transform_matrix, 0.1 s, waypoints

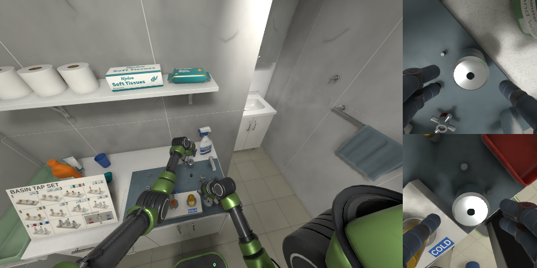R 397 -113 1003, 0 -1 -100, -63 -78 1, 68, tips 0 -43 146, 12 42 147, -12 42 147. L 689 -50 1004, -2 1 -100, 67 -74 -2, 68, tips 0 43 145, 12 -42 147, -12 -42 146. Base. Camera 115 -17 1792, 71 -14 -69, -19 -98 0
right matrix: 0.775 -0.631 -0.001 0.397 -0.631 -0.775 -0.014 -0.113 0.007 0.011 -1.000 1.003; gripper: 0.068; thumb: 0.000 -0.043 0.146; index: 0.012 0.042 0.147; middle: -0.012 0.042 0.147
left matrix: 0.742 0.670 -0.015 0.689 0.670 -0.742 0.011 -0.050 -0.004 -0.018 -1.000 1.004; gripper: 0.068; thumb: 0.000 0.043 0.145; index: 0.012 -0.042 0.147; middle: -0.012 -0.042 0.146
base: 0.000 0.000 0.000

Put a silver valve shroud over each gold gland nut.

right matrix: 0.781 -0.624 -0.004 0.396 -0.624 -0.781 -0.019 -0.113 0.009 0.018 -1.000 1.004
left matrix: 0.745 0.667 -0.015 0.690 0.667 -0.745 0.010 -0.049 -0.005 -0.018 -1.000 1.003; thumb: 0.000 0.044 0.145; index: 0.012 -0.042 0.146; middle: -0.012 -0.043 0.146
